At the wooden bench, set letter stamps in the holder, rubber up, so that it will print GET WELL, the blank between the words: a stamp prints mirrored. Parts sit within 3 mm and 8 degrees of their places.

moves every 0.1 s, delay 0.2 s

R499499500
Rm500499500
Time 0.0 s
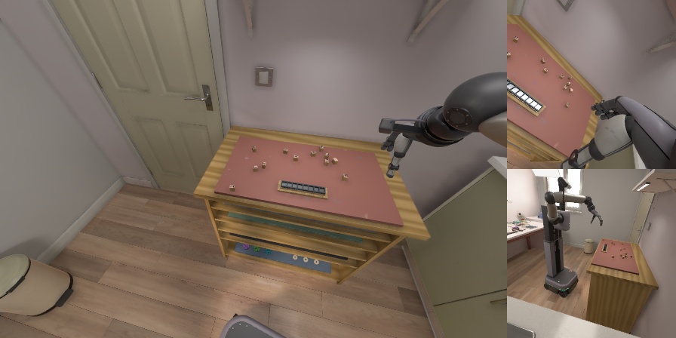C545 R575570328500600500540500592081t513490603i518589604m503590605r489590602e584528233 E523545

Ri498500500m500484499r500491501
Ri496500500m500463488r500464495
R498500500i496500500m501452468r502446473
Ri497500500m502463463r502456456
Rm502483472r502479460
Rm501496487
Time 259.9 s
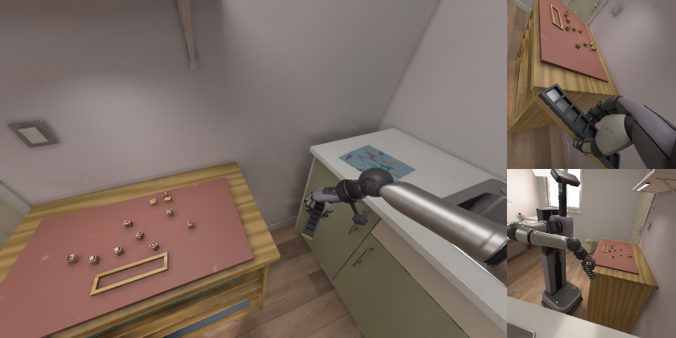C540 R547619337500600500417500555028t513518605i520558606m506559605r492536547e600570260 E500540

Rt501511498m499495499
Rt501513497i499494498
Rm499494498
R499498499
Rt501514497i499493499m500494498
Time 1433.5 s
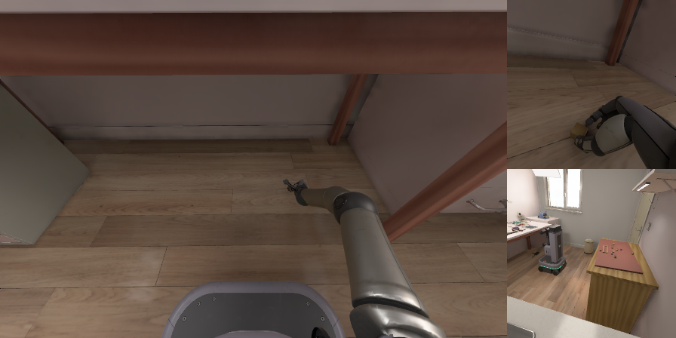C548 R546685385461582542573501568011t513522605i513555605m506537562r492534556e555594301 E500548

Rt501509497i502491497m500500497r500500498
Rt501511497i502488497r500500497
Rm500500497
Rm500500497r500500498
Rr500500498
Ri501491497m500500497r500500498
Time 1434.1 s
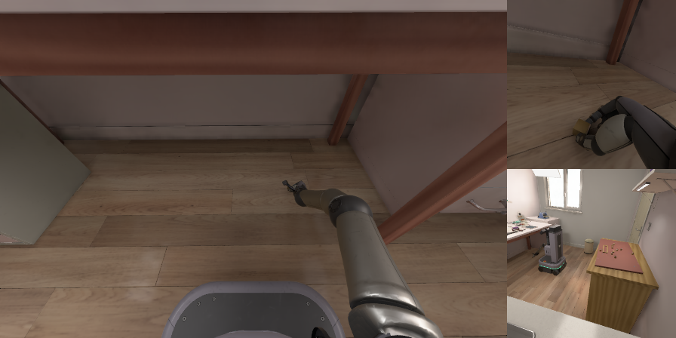C548 R546687385461582542573500568008t513525604i514552605m506537559r492534553e553597301 E500548

Rt500508498i500492498r500500498
Rt500507498i500493498m500500498r500500498
R500498499t500506498i500494498m500500498r500500498
R500495496t501505498i501495498r500501498
R500491492t501505499
R500485489t501508498i501493498
R500481486t501510497i502491497r500501499
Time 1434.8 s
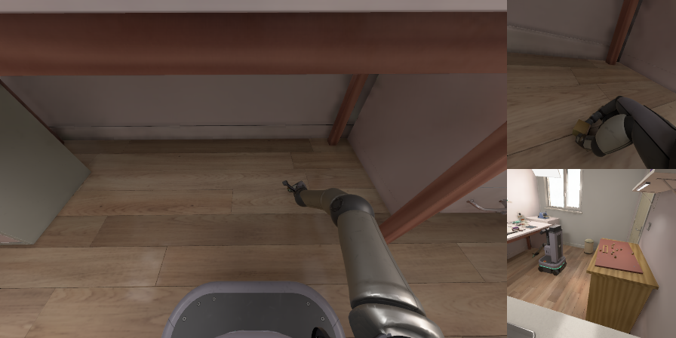C548 R546686384461582542573501568008t513524604i513553605m506537554r492534549e554596301 E500548

R501478483i502490497m500501499
R500476480t501510497
R499475479i501490497
R499476480
R500477482
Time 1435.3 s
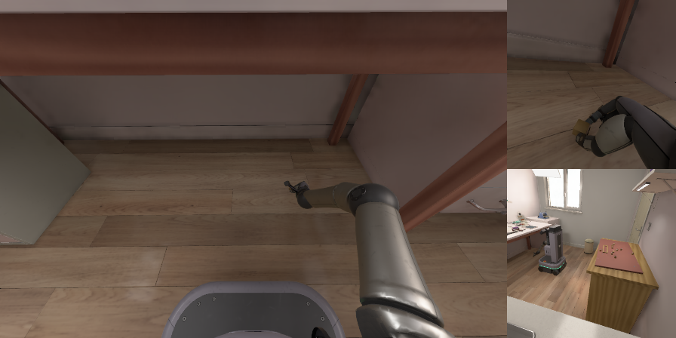C548 R546678378461582542573500568008t513525604i514552605m506538553r492536548e561585301 E500548

R500481485
R500485488
R500490492
hold
hold
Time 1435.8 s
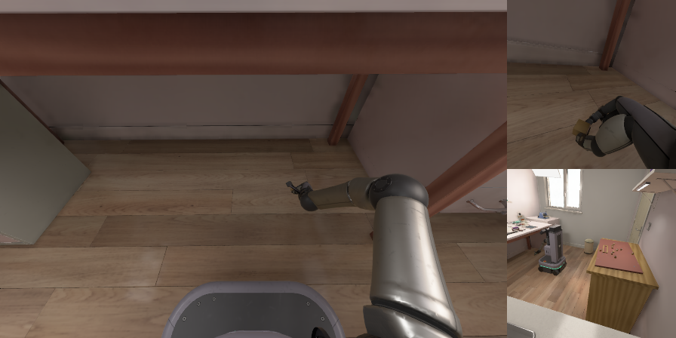C548 R546670371461582542573500568008t513525604i513552605m506538553r492536548e567575299 E500548

hold
hold
B498502498
B493507492
B486515482
B479524473
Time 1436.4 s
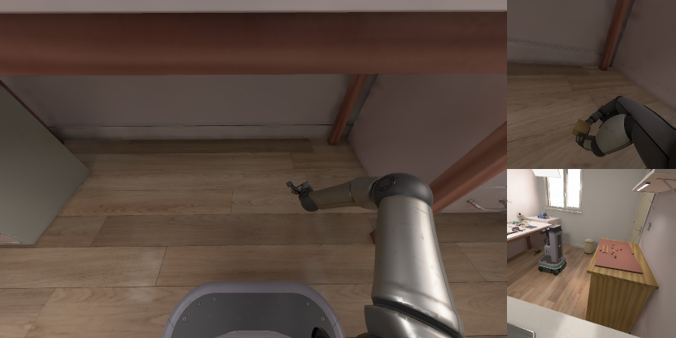C548 R546670370461582542573501568008t513525604i513552605m506538553r492536548e568574299 E500548

B473531465
B468537458
B464542452
B460546447
B458549444
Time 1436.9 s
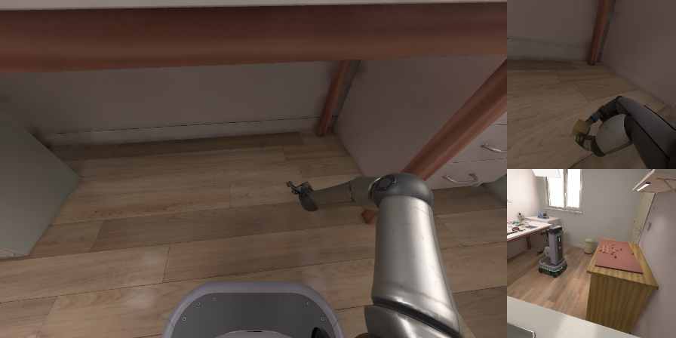C548 R545670370461582542573500568008t513525604i513552605m506538553r492536548e567574299 E500548

B458550443
B458550443
B459548445
B461545448
B465541453
